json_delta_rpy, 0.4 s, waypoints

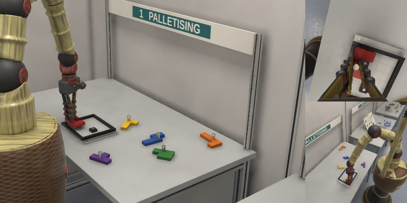R 205 463 71, -1 1 -100, 66 75 0, 15. Base. Camera 306 -1392 888, 14 92 -38, 99 -14 1

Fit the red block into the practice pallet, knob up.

{"arm": {"position": {"x": 0.1, "y": -0.6, "z": -10.1}, "grip": 0.06}, "base": {"forward": 0.2, "left": 0.0, "turn_left": 0.0}}
